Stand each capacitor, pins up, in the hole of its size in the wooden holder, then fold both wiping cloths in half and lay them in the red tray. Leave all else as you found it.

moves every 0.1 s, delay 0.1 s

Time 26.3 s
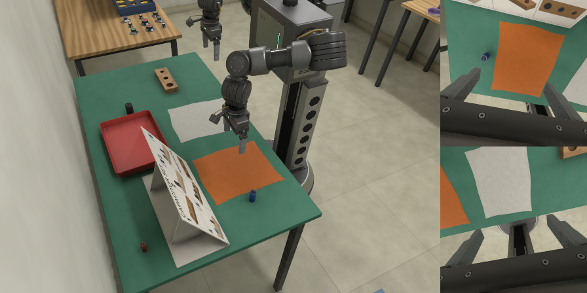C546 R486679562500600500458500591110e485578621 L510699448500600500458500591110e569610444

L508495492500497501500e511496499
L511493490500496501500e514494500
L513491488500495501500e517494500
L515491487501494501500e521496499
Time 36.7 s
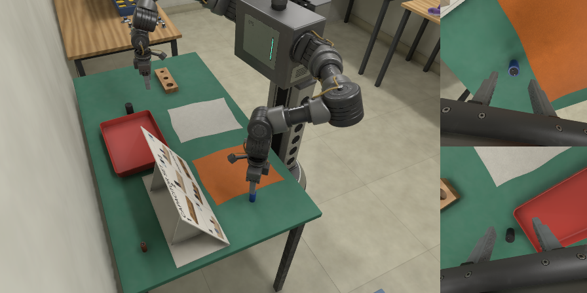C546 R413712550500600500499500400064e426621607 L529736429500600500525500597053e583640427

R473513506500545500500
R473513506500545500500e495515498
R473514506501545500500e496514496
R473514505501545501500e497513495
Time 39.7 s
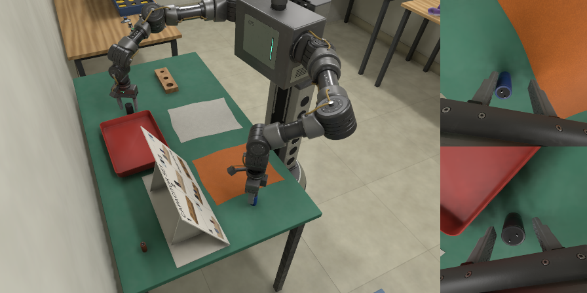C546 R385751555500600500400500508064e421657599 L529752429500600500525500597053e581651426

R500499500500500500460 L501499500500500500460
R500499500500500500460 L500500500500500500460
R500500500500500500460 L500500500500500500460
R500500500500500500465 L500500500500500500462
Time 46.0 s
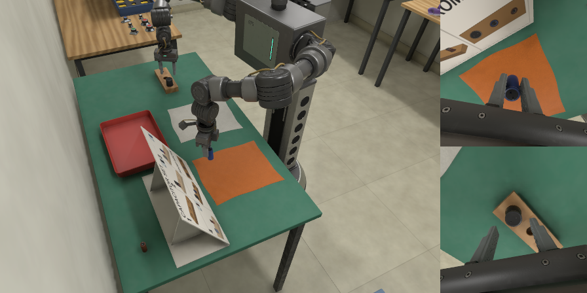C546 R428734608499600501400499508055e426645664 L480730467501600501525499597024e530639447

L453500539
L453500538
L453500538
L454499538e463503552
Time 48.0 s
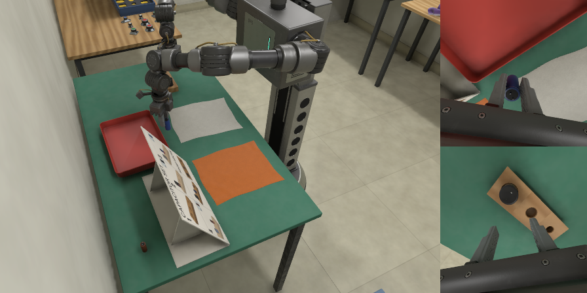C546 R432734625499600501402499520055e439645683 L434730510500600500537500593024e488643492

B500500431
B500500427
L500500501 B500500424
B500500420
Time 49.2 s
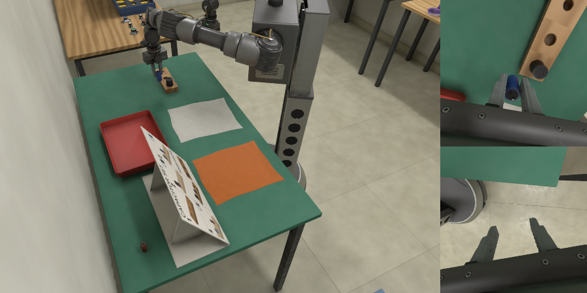C546 R485734697500600501435499576055e526645739 L417730605500600500586500551024e448643557

B500500461
L500500498 B500500471
R499500499 B500500482
L499500498 B500500492
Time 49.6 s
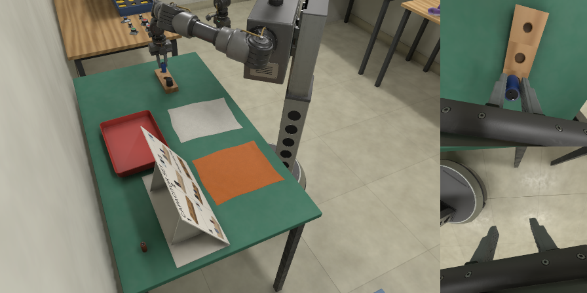C546 R497734705500600501443499582055e540645742 L420730620500600500591500541024e446643568

R498499499 L499500498
hold
hold
L500499500500499500500
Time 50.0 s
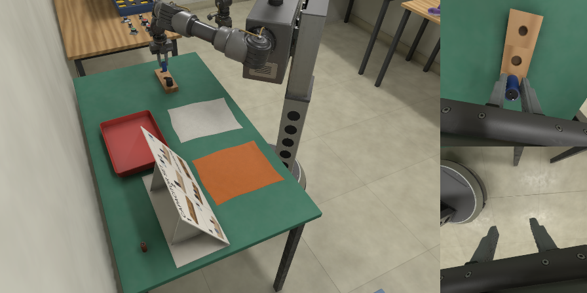C546 R498734705500600501444499583055e540645742 L420730621500600500591500540024e445643568

hold
hold
hold
L499505506502500501500
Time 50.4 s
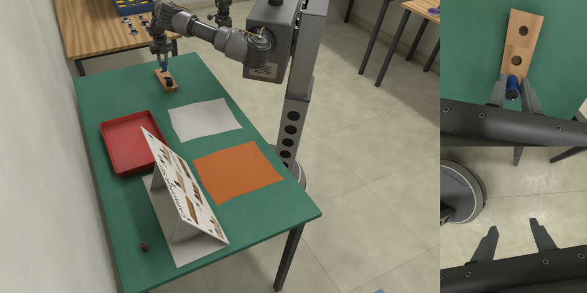C546 R498734705500600501444499583055e540645742 L420730621500600500591500541024e446643568

L498510512503500501500
L498517514504500501500
L498521512503500501500
L499524507
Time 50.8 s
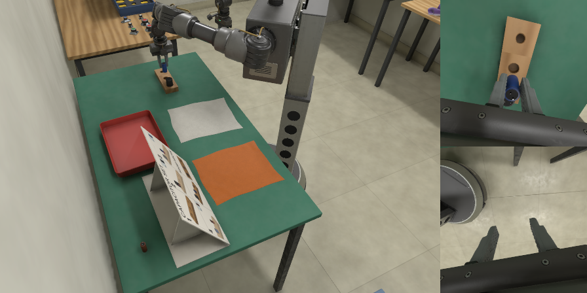C546 R498734705500600501444499583055e540645742 L419736625499600504591499541024e446647570

L499523502501500501500
L500517500
L500510500
L500504500
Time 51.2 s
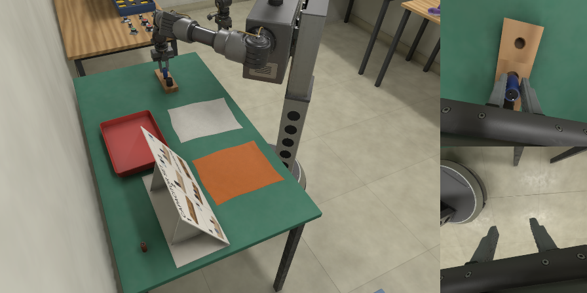C546 R498734705500600501444499583055e540645742 L419743626498600505591500541024e446653571

hold
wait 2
L500501500
L500503500
L500505500
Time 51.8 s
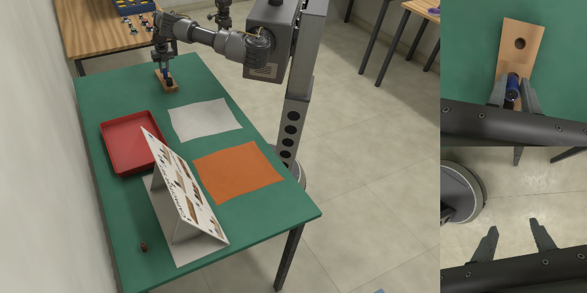C546 R498734705500600501444499583055e540645742 L419744626498600505591500541024e446653571

L500506500
L500506500
L500506499
L500506499
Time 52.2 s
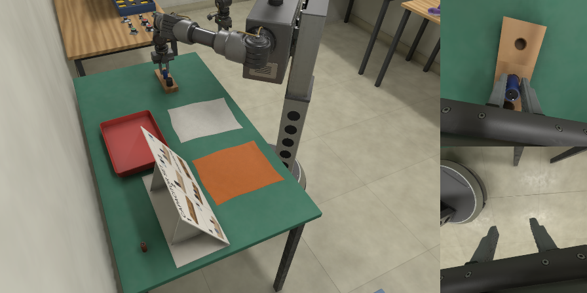C546 R498734705500600501444499583055e540645742 L419746626498600505591500541024e446655571

L500506499
L500506500
L501506500
L501505500
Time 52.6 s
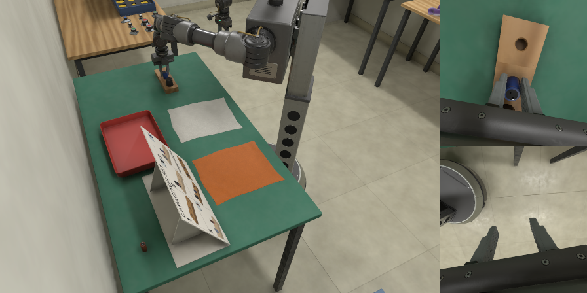C546 R498734705500600501444499583055e540645742 L419749626498600505591500541024e447657572

hold
hold
L500500499500500500521
hold
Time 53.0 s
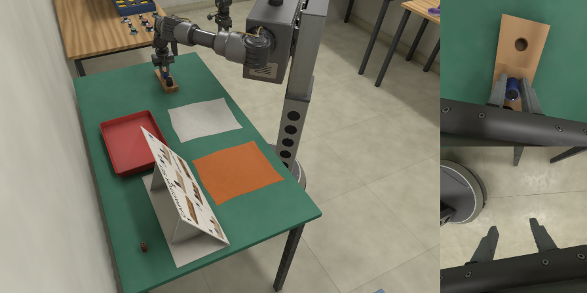C546 R498734705500600501444499583055e540645742 L419749626498600505591500541024e447657572

hold
hold
L500500500
hold
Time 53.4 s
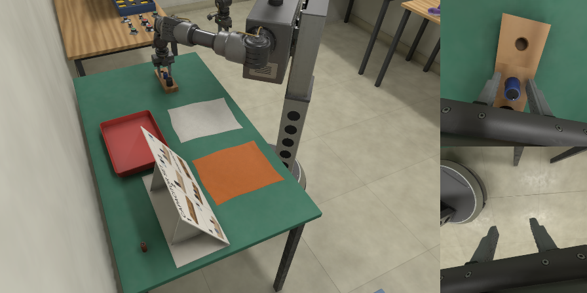C546 R498734705500600501444499583055e540645742 L419750626498600505591500541045e446657571

R500500502 L500499500
R501500510500502500500 L500493500
R502500522500503500500 L500484499
R503499539500506500500 L501474498500501500500
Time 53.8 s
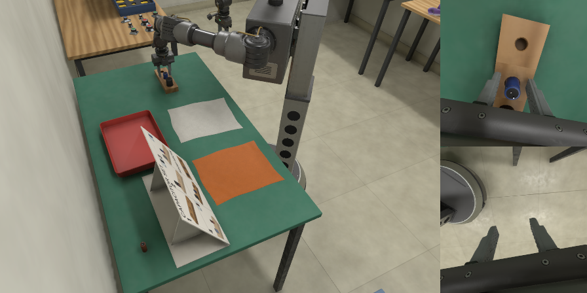C546 R498734709500600501445499584055e543645742 L419747626498600505591500541045e446656571

R503499553500508500497 L502468493500502500500
R504500562500509500500 L505471481499507500500e490473477
R504500563500509500500 L509479466499512500500e485474463
R504500562501510500496 L512489451498517499500e482479450
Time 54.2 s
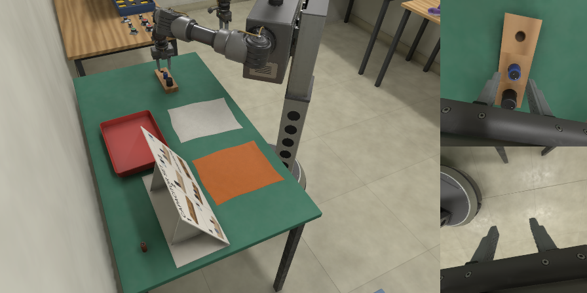C546 R499734731500600500455500589052e555648745 L421736619498600504594501533045e442646562

R504499561501510500497 L514495442499520499503e482485443
R504499563501510500500 L515498438498522499500e485488441
R504500563501509500500 L516499438498522499500e490487444
R504501564501509500500 L517499438498523499500
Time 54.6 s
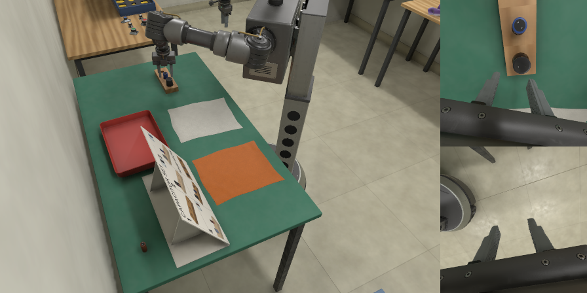C546 R500734756500600499468501595049e557649745 L427735596499600503600501506048e437640540

R504501563501509500500 L517500438498523500500
R504500562501509500500e471497496 L516500437498522500500
R503500560501509500497 L515500440498521499500
R502499550501508500500 L512499451498517499500
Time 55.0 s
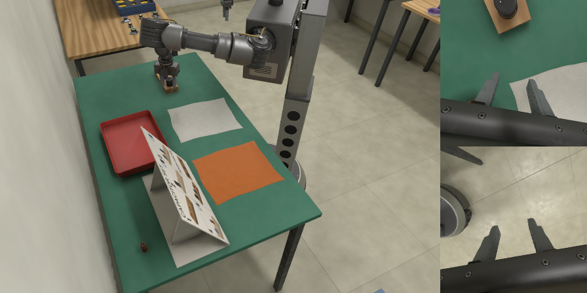C546 R502734780500600499480501598049e546648743 L434734572499600501597501475048e437637518

R501500535501505500500 L509500465499512499500
R500500519 L505500482499507500500
R499500508501501500500
hold
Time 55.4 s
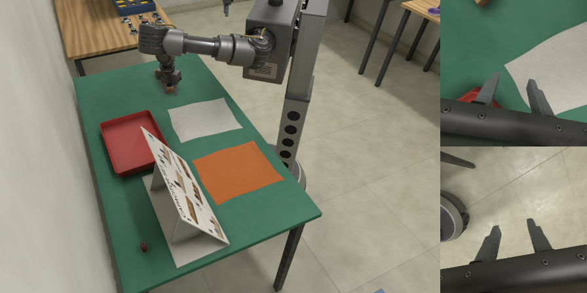C546 R502734789500600499484501599046e537650741 L437734563500600500593500464048e438636510

hold
R500500500
hold
hold
B498500502
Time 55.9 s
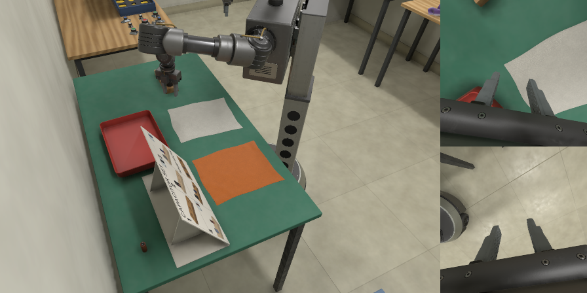C546 R502734790500600500484500599046e537650741 L437734563500600500593500464048e438636510

B491500510
B480500521
R500498498 L502499498 B469499533
L503498496 B460498544
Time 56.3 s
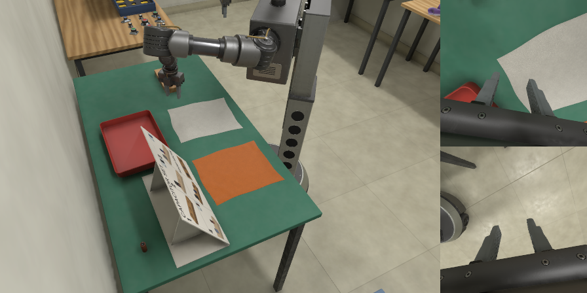C546 R497735784500600499479501598046e535651737 L445735555500600499595500469048e450636501

B452498553
R500499499 B445497558
R500500500 L501499500500499500500 B440497564
B435496571
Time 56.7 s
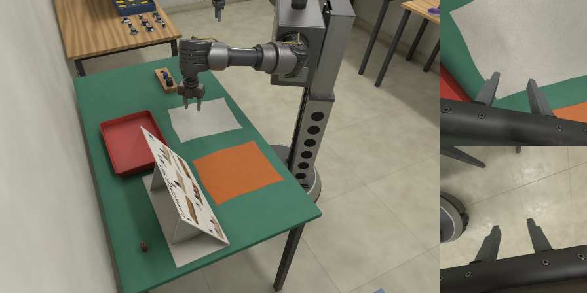C546 R485734765500600500462500593046e531651725 L474734530500600500599500487048e488636478

B431495574
B431495574
B432495571
B434496569
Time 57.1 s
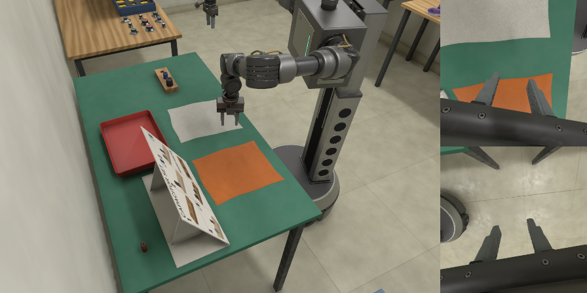C546 R477734737500600500443500582046e529651710 L518734505500600500600500510048e542636459

B438496565
B444497560
B451497553
R499501500 B458498544
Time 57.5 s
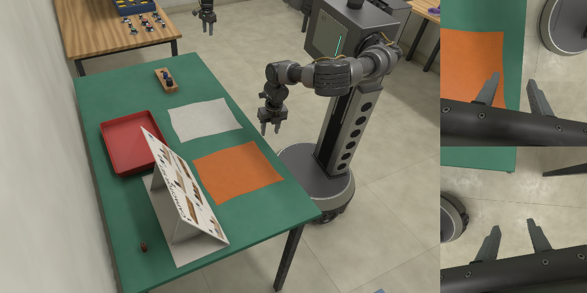C546 R474734715500600500429500570046e531651697 L557734494500600500596500528048e590636452

B468498534
R500502502 L498500501 B478499523
B488499512
R499502502 L497501501
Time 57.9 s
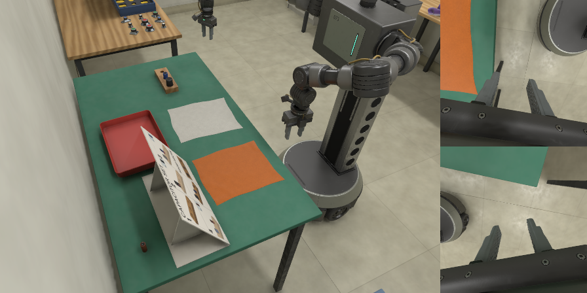C546 R475734706500600500424500565046e533651692 L574734492500600500594500535048e610636453

hold
hold
L500500500500501500500
hold
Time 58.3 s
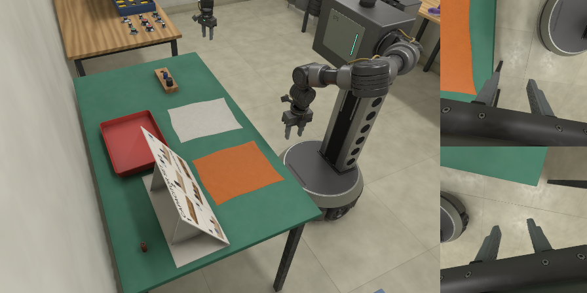C546 R475734706500600500424500565046e533651692 L573734492500600500594500535048e609636453

hold
hold
hold
hold
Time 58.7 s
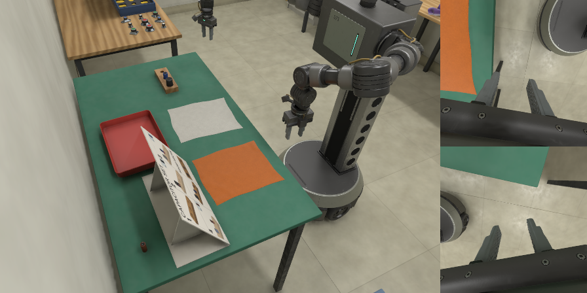C546 R474734706500600500424500564046e533651692 L574734492500600500594500534048e610636453

hold
B500500500
B503500504
B507500512
B513500522
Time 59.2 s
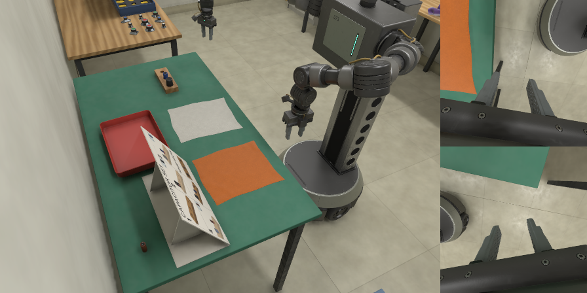C546 R473734704500600500423500564046e531651690 L574734491500600499594500535048e610636452

R498500497 B519501532
B524501541
L500501498 B529501550
R500500499 B533502556
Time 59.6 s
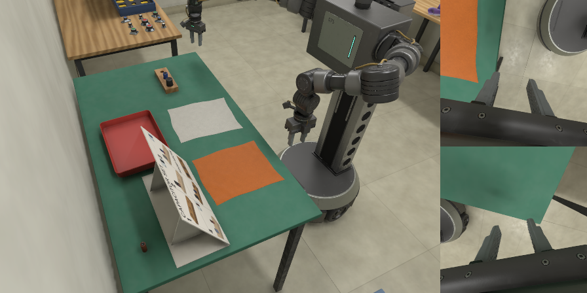C546 R453734679500600500417500556046e513651672 L575734478500600500590500545048e616636443

R500500499 L501500499 B537503565
R499500497 B540503569
L501501498 B545504573
B548504577
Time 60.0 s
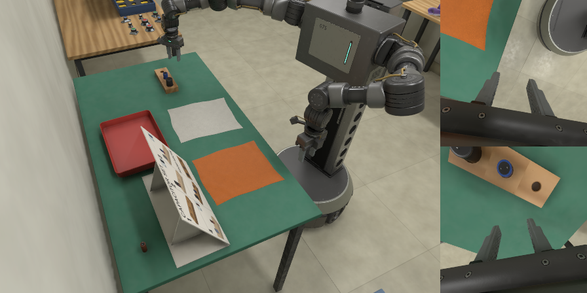C546 R425734629500600500408500538046e484651634 L584734456500600500579500561048e630636429

R500499498 B550505581
B552505582
B552505583
B552505582
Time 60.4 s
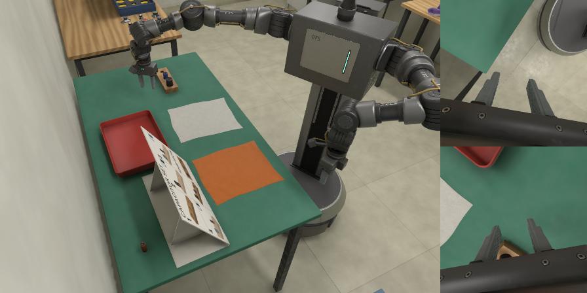C546 R403734559500600500401500515046e460651579 L601734431500600500562500579048e652636416

R501499500 B553505582
B553505580
B551505578
B549505575
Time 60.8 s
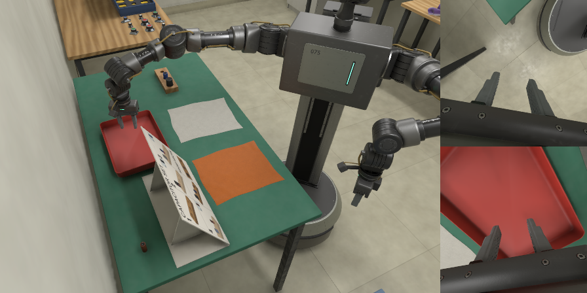C546 R400735485500600500401500490046e451651518 L623734410501600500540500591048e676636409

B547504572
B544504566
R500499502 B541504563
B537503557
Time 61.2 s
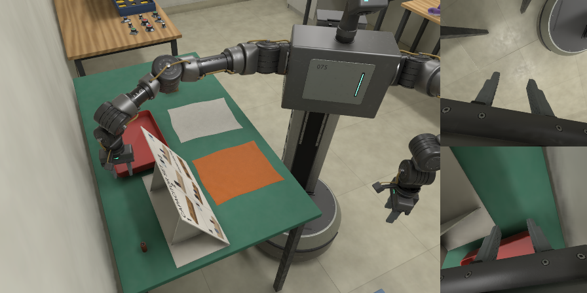C546 R412734424500600500405500469046e454651466 L646734397500600500520500598048e698636407

B533503549
R500499502 B528502541
B523502534
R499499503 B518502526
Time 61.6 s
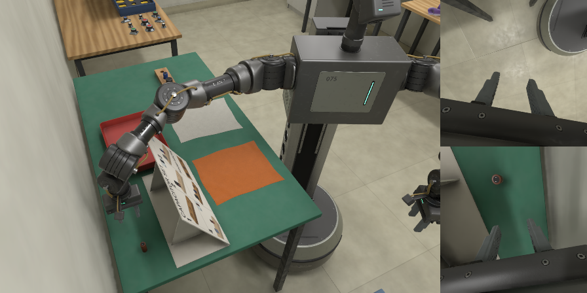C546 R426734385500600500410500456046e462651433 L662734391500600500506500600048e712636408

R499499502 L499499501 B513502519
B508501510
R498500502 L498499500
hold
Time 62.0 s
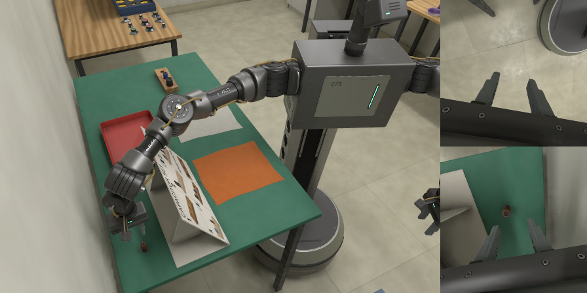C546 R430734375500600500412500453046e465651425 L666734389500600500503500600048e715636408

R499500502
hold
hold
hold
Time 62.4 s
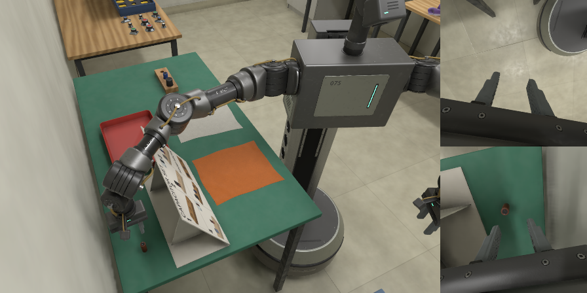C546 R430734376500600500412500453046e465651425 L665734389500600500503500600048e715636408

hold
hold
hold
hold
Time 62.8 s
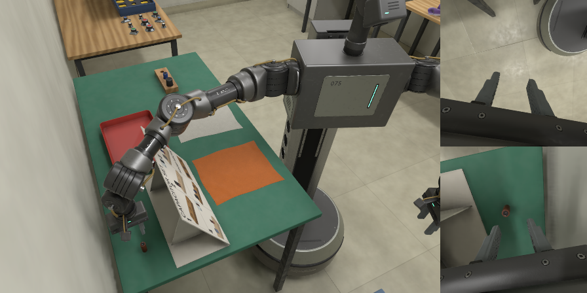C546 R431734376500600500412500453046e465651425 L665734389500600500503500600048e715636408

R504506500 B500500500
R507513500
R510523500
R510528500
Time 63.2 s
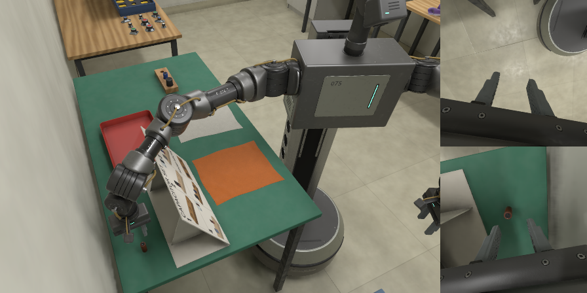C546 R433739375500600500412500453046e464653426 L666734389500600500503500600048e715636408

R509530500
R505528500
R502522500
R501516500
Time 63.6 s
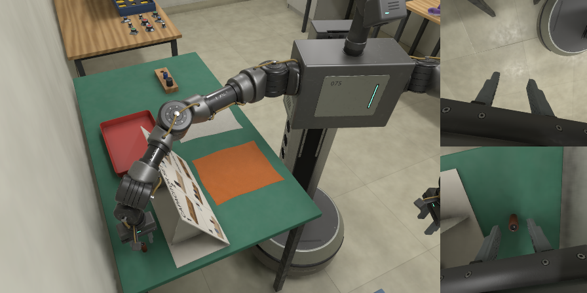C546 R435750375500600500412500453046e464658426 L666734389500600500503500600048e715636408

R500508500
hold
hold
R500500500500500500460
R500500500500500500460
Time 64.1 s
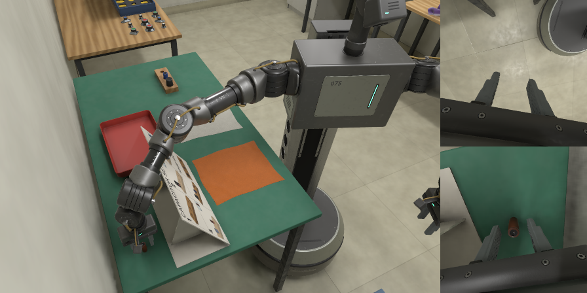C546 R435752375500600500412500453046e464660425 L666734389500600500503500600048e715636408

R500500500500500500460
R500499500500500500465
hold
hold
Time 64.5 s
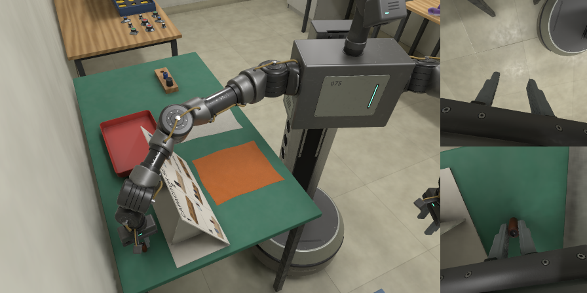C546 R435752375500600500412500453017e464660425 L666734389500600500503500600048e715636408

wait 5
R501494500
R501487500
R500476499
R499468498500499500500
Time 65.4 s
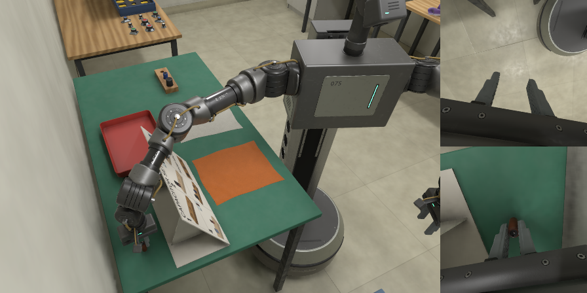C546 R435749375500600500412500453017e464657426 L665734389500600500503500600048e715636408

R499461496500497501500
R499461494500496501500
R499468494500496500500
R499478495501497500500
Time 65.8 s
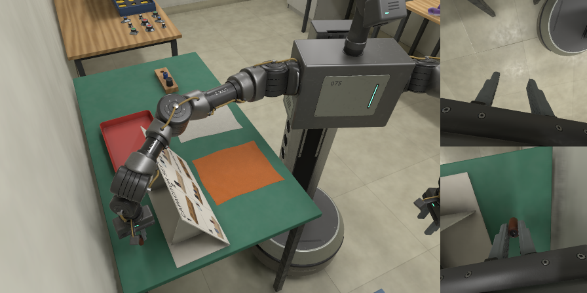C546 R435734373500600499414499449017e464650425 L666734389500600500503500600048e715636408

R499489497
R500496499
hold
hold
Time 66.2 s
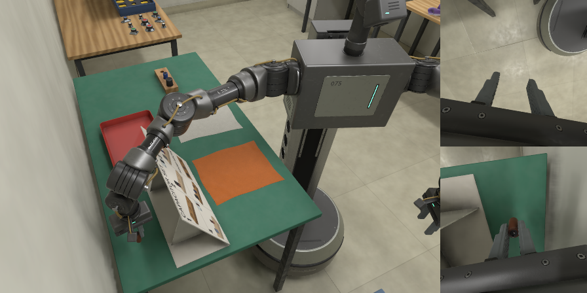C546 R435730372500600500415500448017e466649423 L666734389500600500503500600048e715636408

B499500498
B497500493
B494500484
B491500476
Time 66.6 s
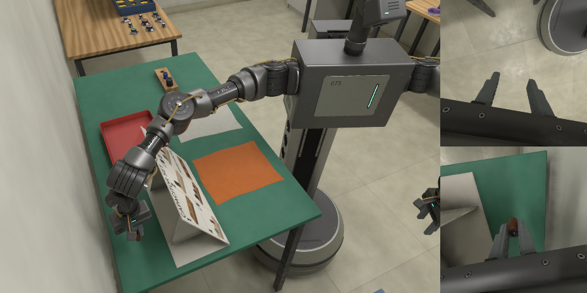C546 R433730376499600501414500449017e464649428 L664734389500600500504500600048e713636407

R498500503 B488500468
L498499501 B486500461
R499499502499500500500 B483501454
B480501447
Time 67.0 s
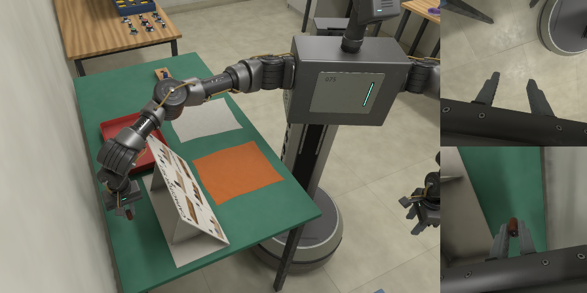C546 R420730401500600500409500458017e456649452 L651734389500600500515500599048e701636401

B478501441
B476501436
R500499501 B474502430
R500499501 L500500500 B472502425
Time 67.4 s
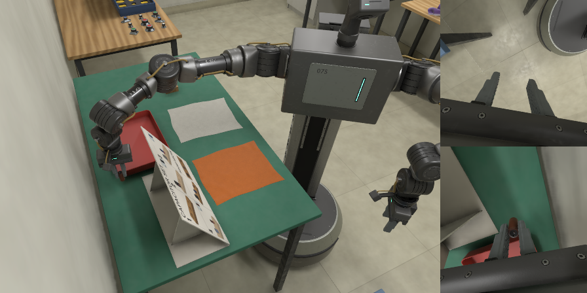C546 R404730447500600500403500476017e449649492 L629734392500600500533500594048e679636394

B471502422
B471502421
R501499501 B470502417
B469502416
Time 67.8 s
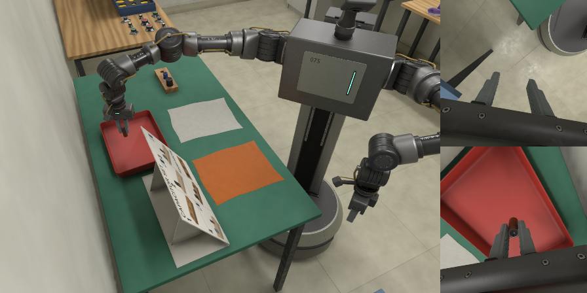C546 R397730508500600500400500499017e452649543 L603734402501600500554500584048e652636392

B469503417
B471503418
B471502421
B472502424
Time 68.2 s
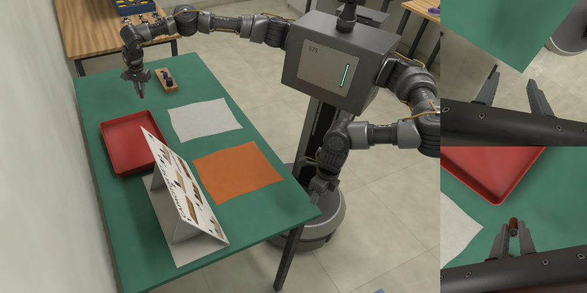C546 R406730574500600500403500525017e467649593 L578734419500600500574500568048e624636397

B473502426
B475502429
R500500500 B476502435
B478502441
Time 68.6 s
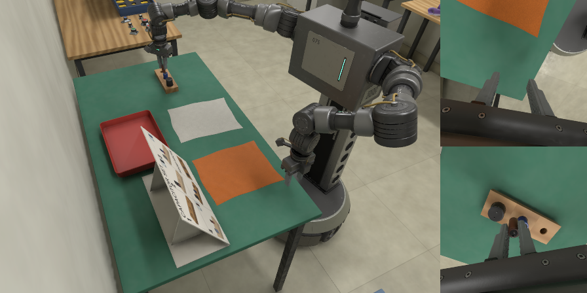C546 R427730626500600500411500545017e490649631 L562734438500600500586500550048e602636407

R500499498 B481502447
B484502455
B487501462
R499500498 L500500498 B489501469
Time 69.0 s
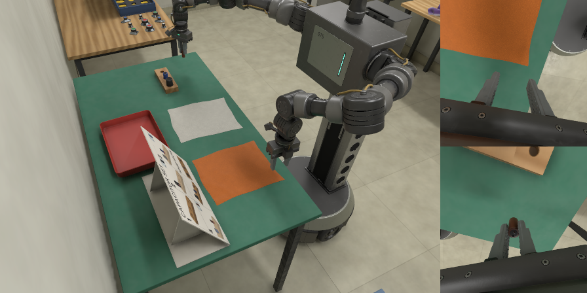C546 R447730660499600500418499558017e509649653 L552734453500600499593500537048e588636416

B492501477
L501500499 B495501484
R499500498
B508501499
